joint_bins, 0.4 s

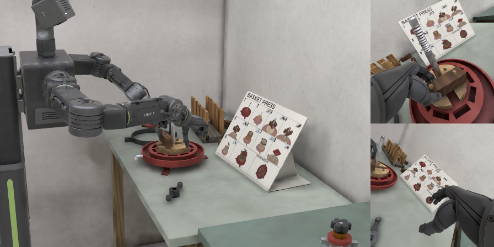R joints 85 90 -89 117 90 -33 3, 491 -330 229, 20 19 -96, 89 38 26, 59, tips 12 4 105, 20 75 105, 6 75 106, -9 34 55, -18 33 50. L joints 79 45 -101 117 35 -54 95, 503 72 112, 1 -31 -95, -100 5 -2, 23, tips 13 -22 104, 19 -57 105, 5 -57 104, -9 -36 47, -18 -35 42. Torso joints 699. Base. Camera -108 -1978 847, 31 90 -31, 95 -32 1

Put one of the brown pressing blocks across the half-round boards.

128 128 128 128 128 128 128 186 128 128 128 128 128 128 128 128 128 128 128 128 128 128 128 126 128 128 127 126 129 129 25 128 128 128 128 128 128 128 128 128 128 128 128 128 128 128 128 128 128 128
